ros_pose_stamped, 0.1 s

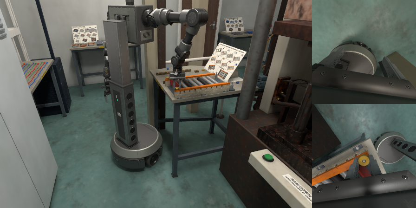R 39 -502 947, 0 0 -100, -71 70 1, 29. L -20 384 562, 0 0 -100, 98 17 0, 110. Base. Camera -1024 -1353 1549, 62 63 -48, 70 -71 -2
right_pose: {position: {x: 0.0387, y: -0.5015, z: 0.9468}, orientation: {x: 0.386, y: -0.923, z: -0.003, w: 0.000}}
right_gripper: {position: 0.0290}
left_pose: {position: {x: -0.0201, y: 0.3841, z: 0.5618}, orientation: {x: 0.642, y: 0.766, z: -0.002, w: 0.000}}
left_gripper: {position: 0.1100}
base: {forward: 0.0000, left: 0.0000, turn_left: 0.000}

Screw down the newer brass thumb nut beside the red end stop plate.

right_pose: {position: {x: 0.0390, y: -0.5007, z: 0.9477}, orientation: {x: 0.133, y: -0.991, z: -0.003, w: -0.001}}
right_gripper: {position: 0.0227}
left_pose: {position: {x: -0.0199, y: 0.3843, z: 0.5617}, orientation: {x: 0.642, y: 0.766, z: -0.002, w: 0.000}}
